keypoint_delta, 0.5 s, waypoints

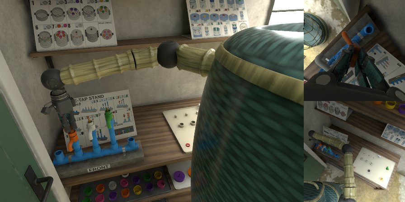R -396 465 625, 0 100 0, -70 0 72, 14. Base. Camera 722, -2 48 88, 100 4 0

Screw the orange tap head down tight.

R500500500510501486489500516 B500500500
